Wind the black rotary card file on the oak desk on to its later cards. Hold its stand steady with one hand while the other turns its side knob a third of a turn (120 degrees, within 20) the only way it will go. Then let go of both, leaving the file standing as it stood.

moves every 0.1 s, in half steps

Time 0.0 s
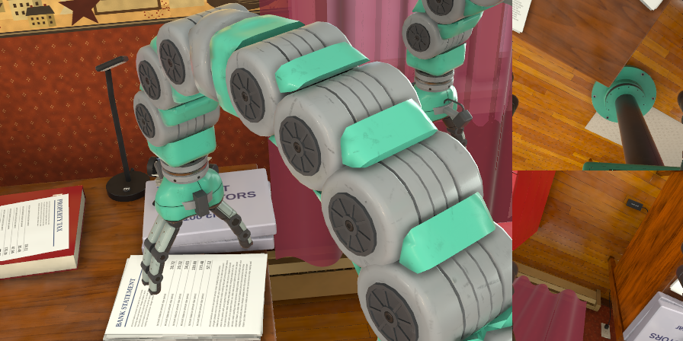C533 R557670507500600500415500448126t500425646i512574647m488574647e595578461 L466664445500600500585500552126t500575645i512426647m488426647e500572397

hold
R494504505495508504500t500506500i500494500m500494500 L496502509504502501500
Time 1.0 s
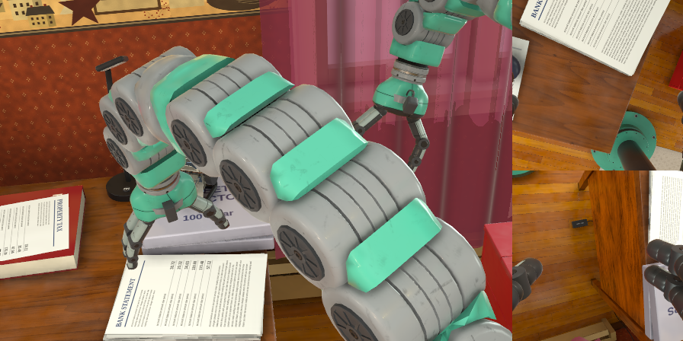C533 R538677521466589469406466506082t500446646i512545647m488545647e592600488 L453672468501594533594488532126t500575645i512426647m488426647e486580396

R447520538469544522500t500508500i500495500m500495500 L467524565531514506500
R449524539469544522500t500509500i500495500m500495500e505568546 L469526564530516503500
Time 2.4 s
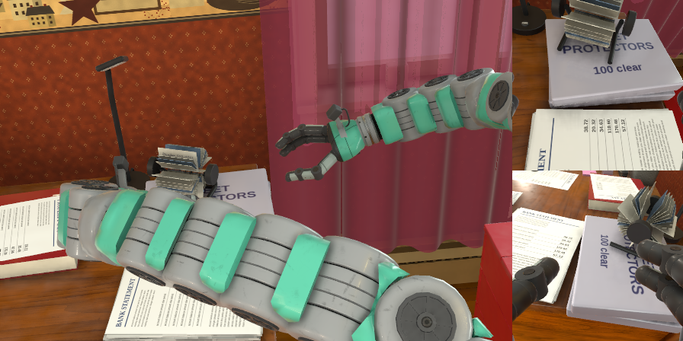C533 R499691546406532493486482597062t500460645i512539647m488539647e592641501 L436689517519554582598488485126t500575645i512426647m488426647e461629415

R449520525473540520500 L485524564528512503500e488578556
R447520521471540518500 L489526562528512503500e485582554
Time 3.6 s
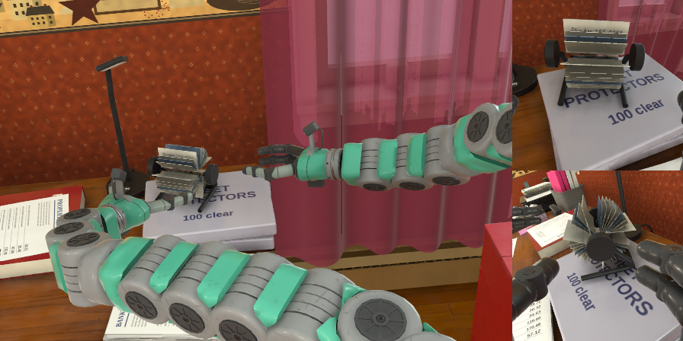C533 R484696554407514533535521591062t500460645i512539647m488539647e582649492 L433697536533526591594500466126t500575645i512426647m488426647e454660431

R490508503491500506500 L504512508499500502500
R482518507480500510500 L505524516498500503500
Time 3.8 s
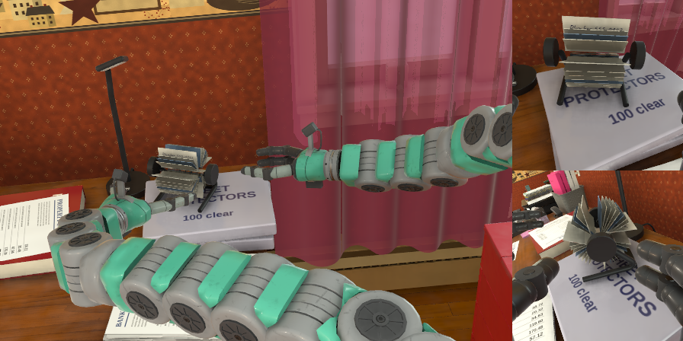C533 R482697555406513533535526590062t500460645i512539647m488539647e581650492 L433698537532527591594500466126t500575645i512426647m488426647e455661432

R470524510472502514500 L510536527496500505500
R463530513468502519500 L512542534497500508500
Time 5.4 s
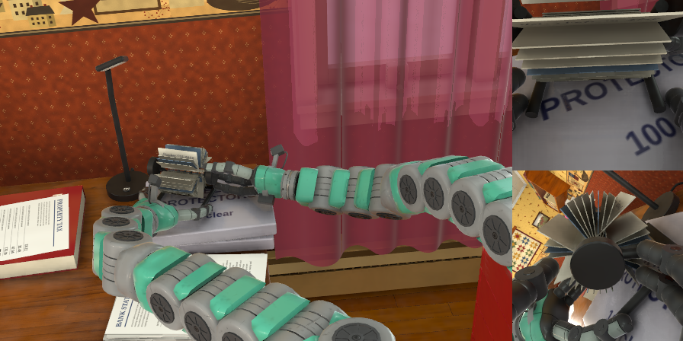C533 R461707562405499532518581556062t500460645i512539647m488539647e557673496 L440719557529537588593508465113t500565647i512435648m488434647e459680447

hold
R500500500 Lt500497500i500503500
Rt500503500i500497500m500497500 Lt500497500i500502500m500505501
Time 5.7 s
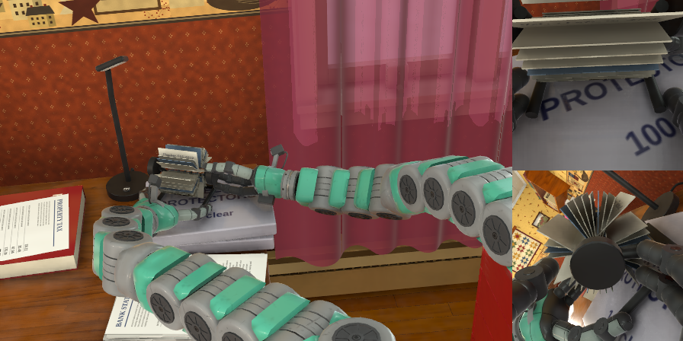C533 R461707562405499532518581556062t500460645i512539647m488539647e557673496 L440719557529537588593508465109t500563647i512438648m488435647e459680447

Rt500508500i500492500m500492500 Li500502500
Rt500512500i500488500m500488500 Lm500506501
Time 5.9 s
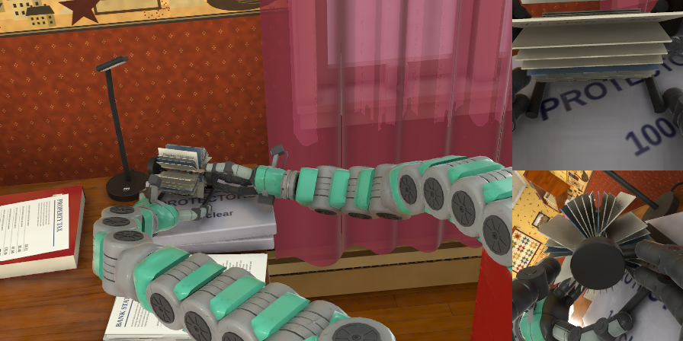C533 R461707562405499532518581556057t500463645i512536647m488536647e557673496 L440719557529537588593508465108t500563646i512439648m488435647e459680447

Rt500512500i500488500m500488500 Lt500497501i500502500
Rt500502500i500499500m500499500 Lt500496501
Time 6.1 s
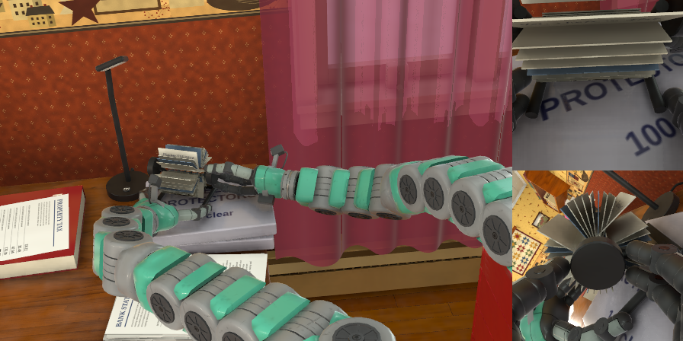C533 R461707562405499532518581556041t500470645i512529647m488529647e557673496 L440719557529537588593508465108t500563646i512440648m488436647e459680447

Rt500507499i500494499m500494499 Lm500506501
Rt500517495i500488497m500488497 Lt500496500
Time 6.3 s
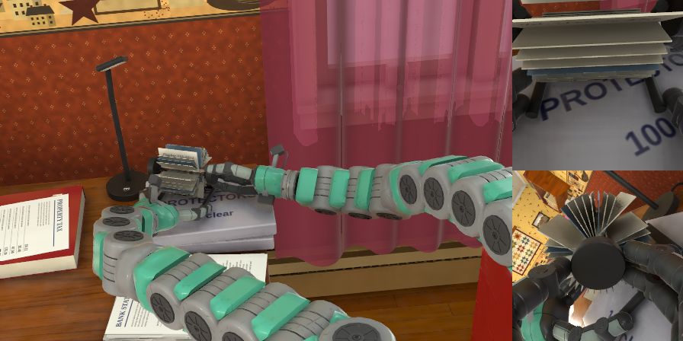C533 R461707562405499532518581556041t500470646i512528647m488528647e557673496 L440719557529537588593508465107t500563647i512441648m488436647e459680447

Rt500526490i500480494m500480494 Lm500507501
R500502500501500498500t500525490i500480494m500482494
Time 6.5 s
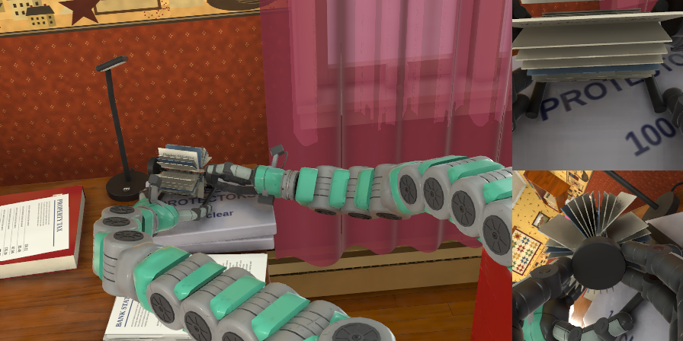C533 R461707562405499532518581556035t500473645i512526646m488525646e557673495 L440719557529537588593508465107t500563646i512441648m488436647e459680447

R500502500515500494500t500527489i500478493m500480493
R502502501531500488500
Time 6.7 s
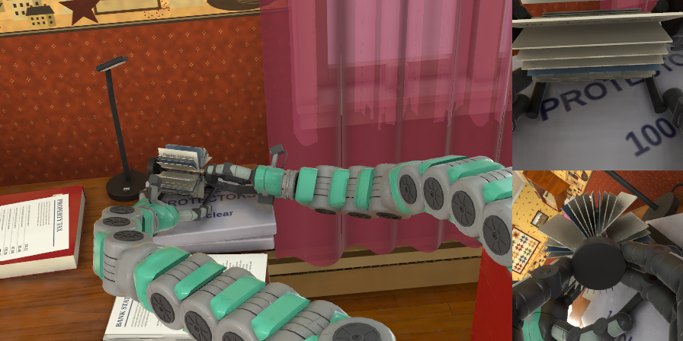C533 R461707562405500532520578559035t500474645i512526646m488525646e557673495 L440719557529537588593508465107t500563646i512441648m488436647e459680447

R500502500552500484500
R500502500570500477500i500479493 Lt500495501i500502500
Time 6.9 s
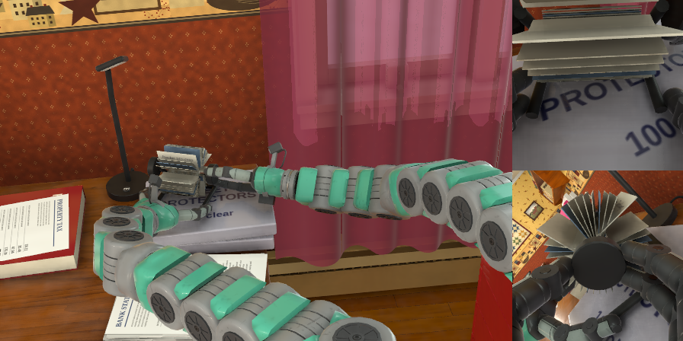C533 R461707562405500531523566571035t500474645i512526646m488525646e557674494 L440719557529537588593508465107t500563646i512441648m488436647e459680447

R500502500583502472500
R500500500589502471500e485544464
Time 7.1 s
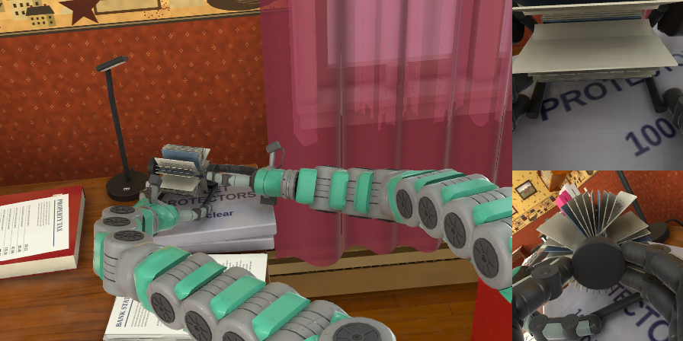C533 R461707562405500531528548583035t500474645i512526646m488524646e555678490 L440719557529537588593508465107t500563646i512442648m488436647e459680447

R501500498594500471500e491528478
R500500500596500469500e498506493
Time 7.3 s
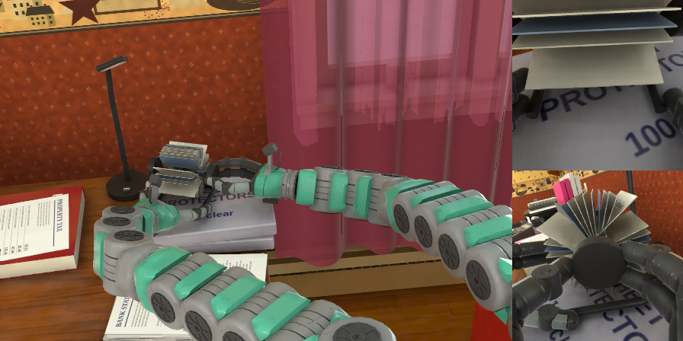C533 R461707562405500531531506595035t500474645i512526646m488524646e554682488 L440719557529537588593508465106t500563646i512443648m488436647e459680447

R500498500596502469500e498504496
R500498500596500469500e498504493
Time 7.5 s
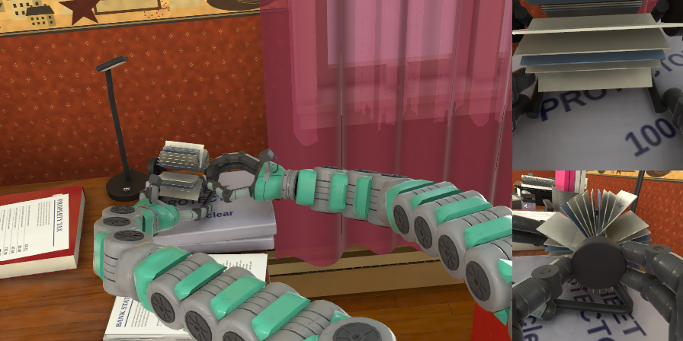C533 R461707562405500532530471591034t500474645i512526646m488525646e554682488 L440719557529537588593508465106t500563646i512443648m488436647e459680447

R498500499592500471500e496510492
R500500500586500472500e498508493
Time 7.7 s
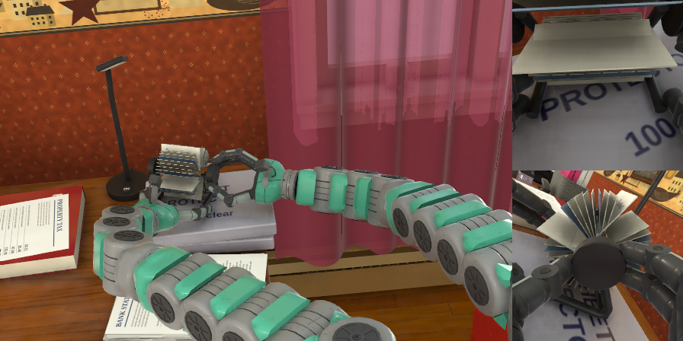C533 R461707562405500531525440576035t500474645i512526646m488525646e554683487 L440719557529537588593508465106t500563646i512443648m488436647e459680447

R500500500576500475500e496512492
R500500500566500479500e497514490
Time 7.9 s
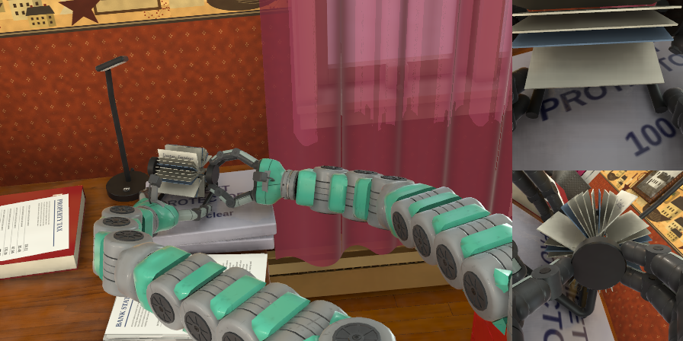C533 R461707562405500531518419556035t500474645i512526646m488524646e553684487 L440719557529537588593508465106t500563646i512443648m488436647e459680447

R500500500544500485500e497514490
R500498500519500494500e499506494
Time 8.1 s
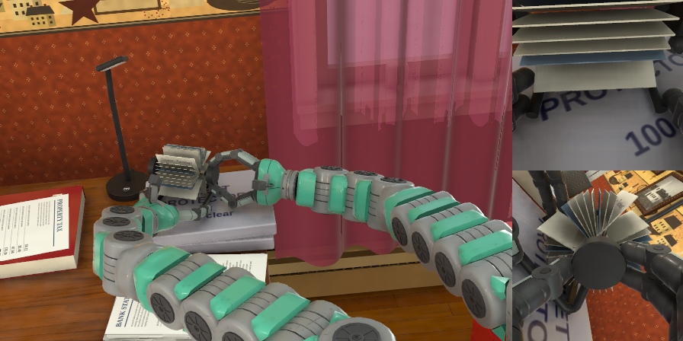C533 R461707562405500531513409540034t500474645i512526646m488525646e553686486 L440719557529537588593508465106t500563646i512443648m488436647e459680447

hold
hold
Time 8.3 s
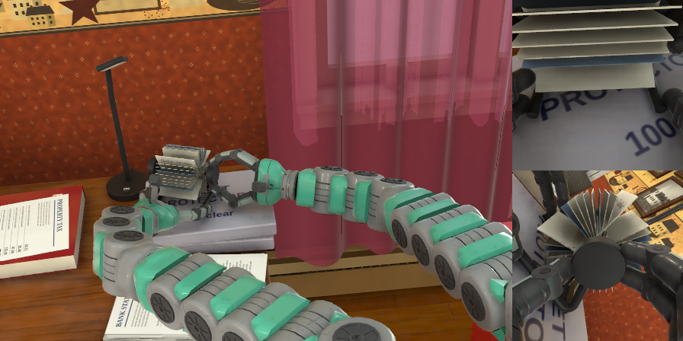C533 R461707562405500532513408538035t500474645i512526646m488525646e553686486 L440719557529537588593508465106t500563646i512443648m488436647e459680447

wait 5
Rt500518494i500486496m500487496 Lt500496501m500505501
Rt500504499i500497499m500497499 Lt500499500m500501500
R500498500t500499500i500501500m500501500 Lt500501500i500499500m500499500
Rt500499500i500501500m500501500 Lt500502500i500498500m500498500
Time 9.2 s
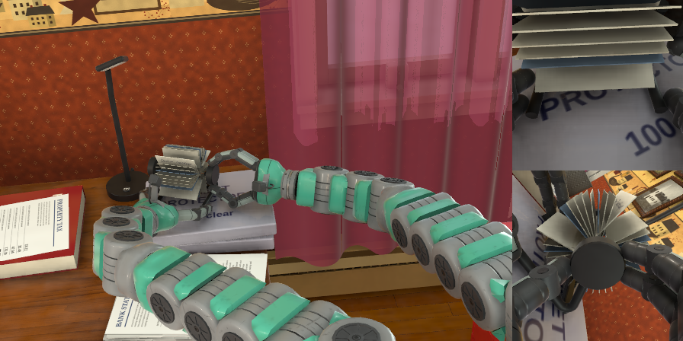C533 R461707562405500531513409539039t500471645i512527646m488526646e553686486 L440719557529537588593508465109t500564646i512442648m488434646e459681447

Rt500499500i500502500m500502500 Lt500502500i500497500m500498500
Rt500499500i500503500m500503500 Lt500503500i500497500m500498500
Rt500494500i500507500m500508500 Lt500507500i500491500m500494500
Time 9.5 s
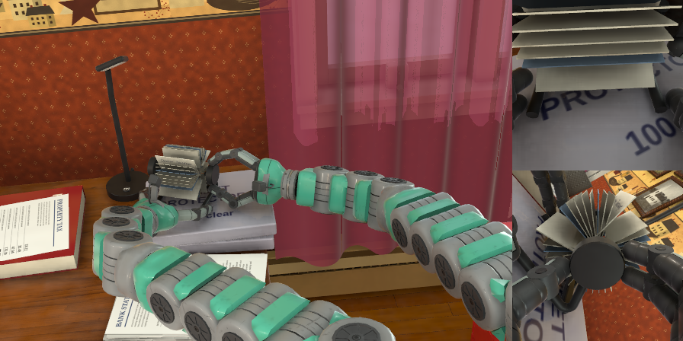C533 R461707562405500531513409539040t500470645i512528646m488527646e553686486 L440719557529537588593508465111t500565646i512441648m488433646e459680447

Rt500492500i500507500 Li500490499m500496500
Rt500494500m500506500 Lt500506499
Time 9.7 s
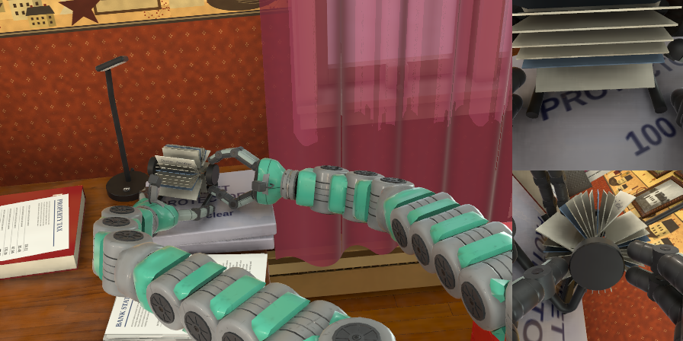C533 R461707562405500531513409538050t500466645i512532646m488532646e553686486 L440719557529537588593508465122t500570646i512433648m488429646e459680447

Rt500498500 Lt500504499i500496499
hold
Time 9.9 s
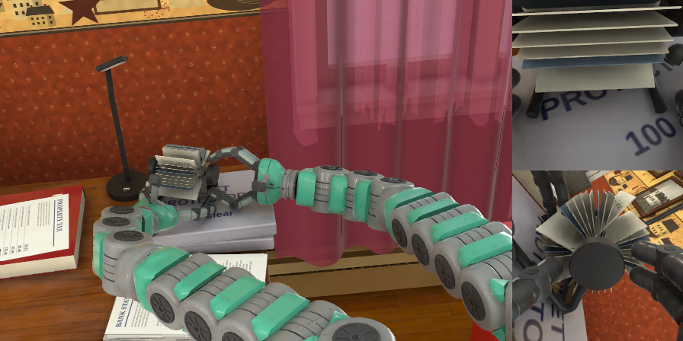C533 R461707562405500531513409539054t500463645i512534646m488534646e553686486 L440719557529537588593508465125t500572646i512431647m488429646e459680447

hold
R501500498t500496500i500505500m500505500 L500500497t500504499i500496499m500497500
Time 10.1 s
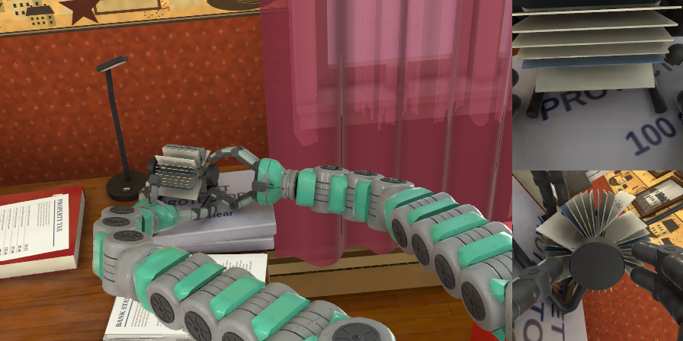C533 R461707562405500531513409539054t500463645i512535646m488535646e553686486 L440719557529537588593508465126t500574645i512430647m488429646e459680447

R508500496t500493500i500508500m500508500e506486499 L497496490
R516498495t500493500e512474501 L493488482i500497500
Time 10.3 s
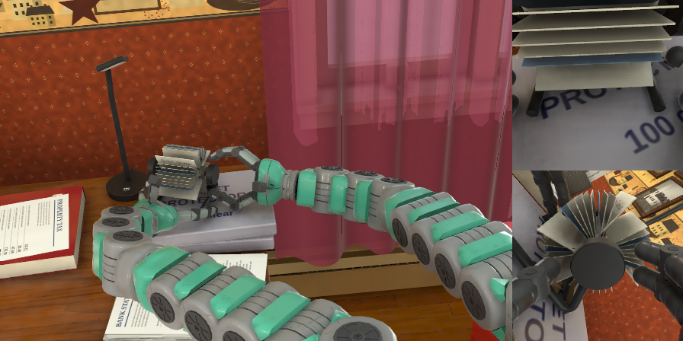C533 R462707561405500532513409539061t500460645i512538646m488538646e554685486 L440718556530537588593508465126t500577644i512427646m488426646e459680447

R528496493e524460505 L487480470t500499500
R538498489e536450509 L484472458t500498501
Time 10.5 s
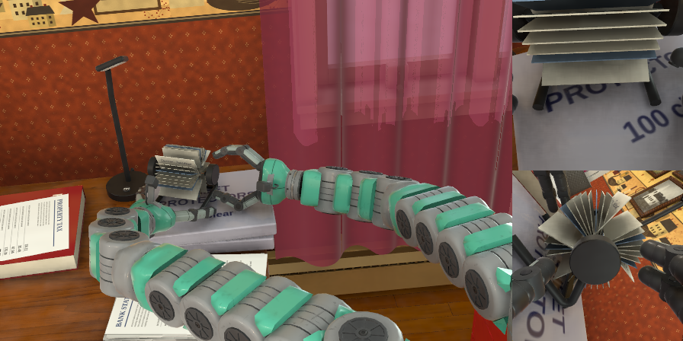C533 R465707561405500532513409538068t500457645i512542646m488542646e556681486 L439717553529537588593508465126t500577644i512425646m488426646e459676445

R545486486e546442509 L483464450
R550484483e554440511 L481456441t500499501
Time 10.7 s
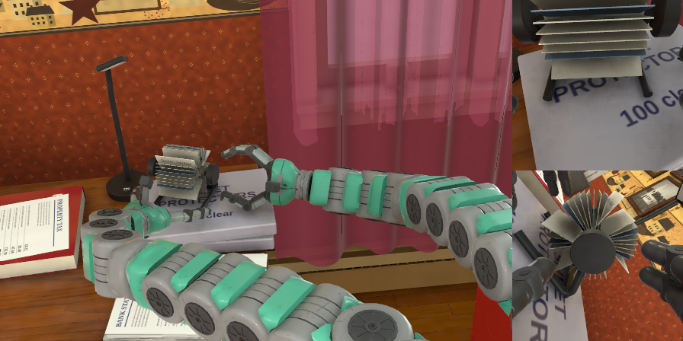C533 R469706559405499532514409538069t500456645i512542646m488542646e560676487 L437713548529537588594508466126t500576645i512426647m488426646e459671442

R554476485e565434516 L479452437499502502500
R556476485e571436518 L481448438e491446456
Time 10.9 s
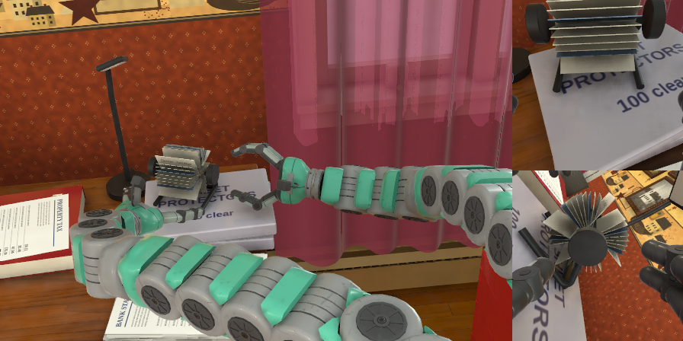C533 R473704558405499532514409538069t500456645i512542646m488542646e567669488 L435710543529537588594509466126t500576645i512426647m488426646e458664437

R552470484e576434525 L479450437
R551464485e580434530 L478446439
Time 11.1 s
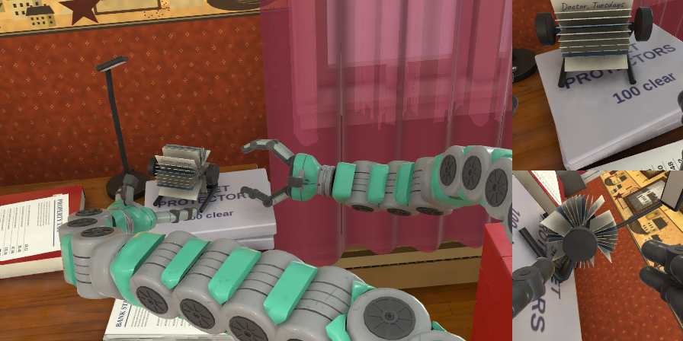C533 R480700555405499533514409538070t500456645i512542646m488542646e574663490 L433703535529537588593509466126t500575645i512426647m488426646e458659432

R542466487e570442530 L481452448
R534474491e554454525 L484464458
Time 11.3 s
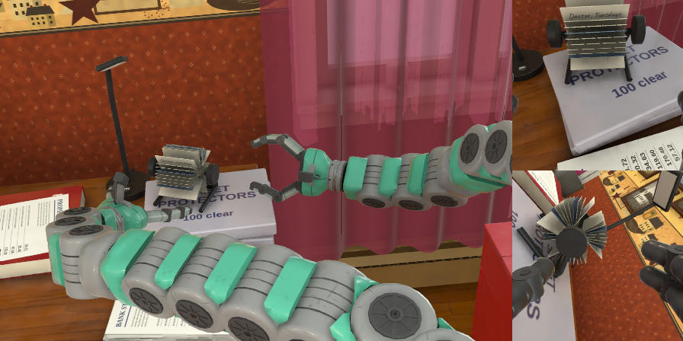C533 R485696554405499533514409538070t500456645i512542646m488542646e581657492 L431698529529537588593509466126t500575646i512426647m488426646e457654428

R521482496e532470517 L491478476
L496492489
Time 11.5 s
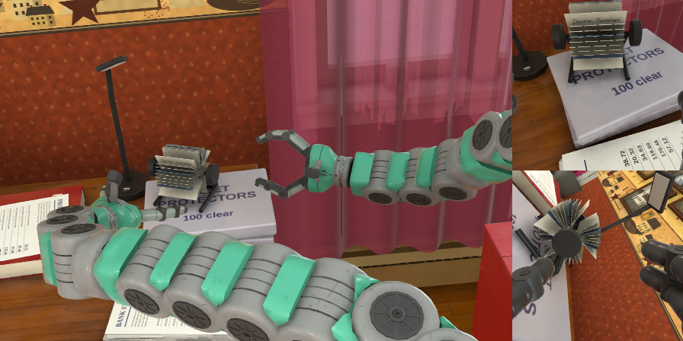C533 R487694553405499532514409538070t500456645i512542646m488542646e585654494 L430695526529537588593509465126t500575646i512426647m488426646e456651425

hold
R502500501 L500500500
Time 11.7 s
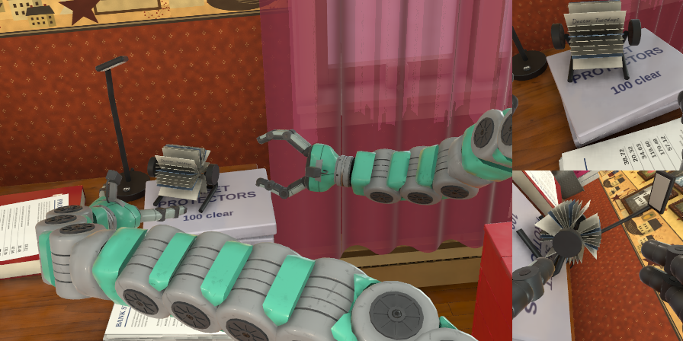C533 R487694553405500532513409538070t500456645i512542646m488542646e586654494 L430695526529537588593509465126t500575646i512426647m488426646e456651425

hold
R500500500 L500500500
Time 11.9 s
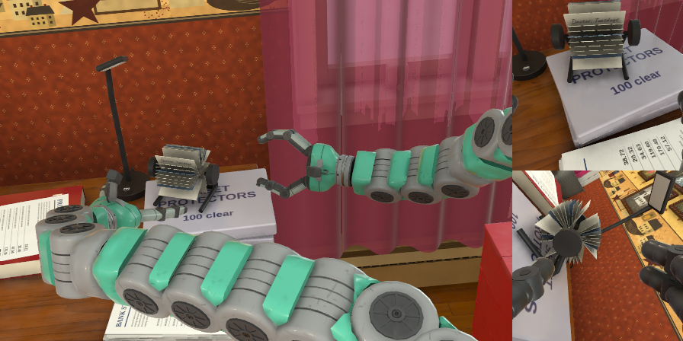C533 R487694553405500532513409539070t500456645i512542646m488542646e586654495 L430695526530537588593509465126t500575646i512426647m488426646e456651425

hold
hold
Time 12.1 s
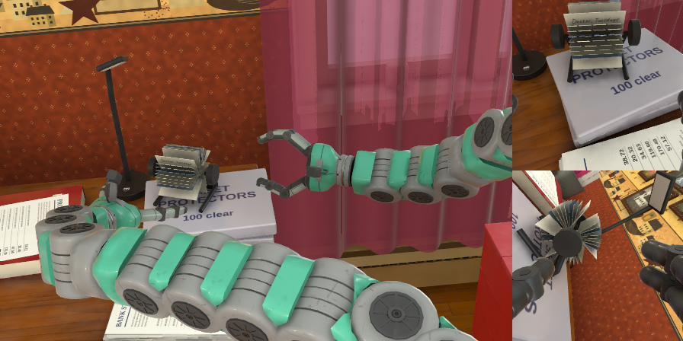C533 R487694553405500531513409538070t500456645i512542646m488542646e586654495 L430695526529537588593509465126t500575646i512426647m488426646e456651425

hold
hold
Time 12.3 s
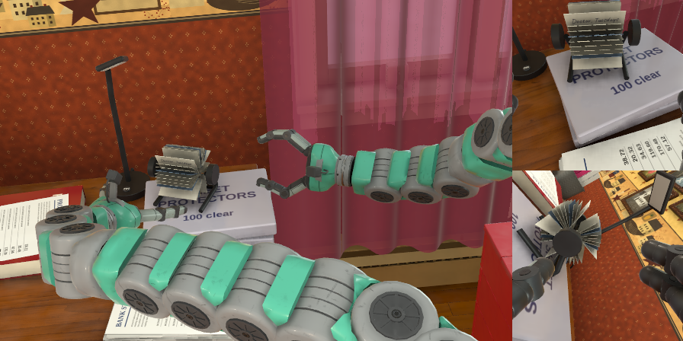C533 R487694553405500531513409539070t500456645i512542646m488542646e586654495 L430695526530537588593509465126t500575646i512426647m488426646e456651425

hold
hold
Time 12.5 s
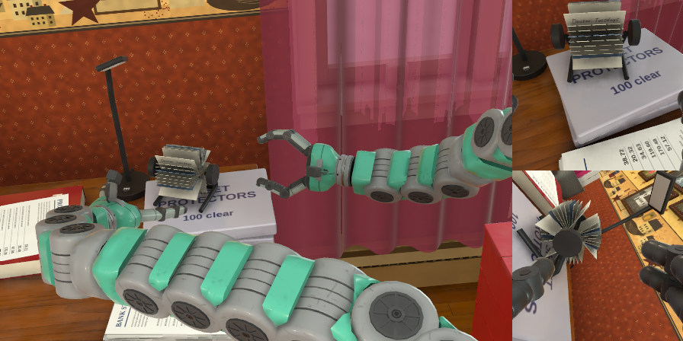C533 R487694553405500531513409539070t500456645i512542646m488542646e586654495 L430695526530537588593509465126t500575646i512426647m488426646e456651425

done
